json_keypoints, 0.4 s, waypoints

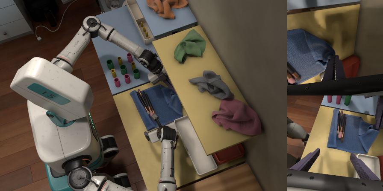R 413 -49 87, -3 50 -87, 100 5 0, 109. L 587 122 77, 41 -44 -80, 90 3 44, 4. Base. Camera 267 -600 1515, 9 46 -88, 93 -35 -9
{"right": {"points": [416.7, -109.3, 190.9, 349.1, -52.8, 87.0, 477.9, -46.1, 86.8]}, "left": {"points": [538.5, 174.8, 173.0, 597.9, 122.4, 82.1, 576.5, 121.7, 71.7]}, "base": [0.0, 0.0, 0.000]}

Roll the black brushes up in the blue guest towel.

{"right": {"points": [416.4, -102.6, 190.4, 348.8, -46.1, 86.5, 477.6, -39.5, 86.4]}, "left": {"points": [537.8, 174.9, 173.5, 598.3, 122.4, 83.2, 575.5, 121.6, 72.0]}, "base": [0.2, 0.0, 0.000]}
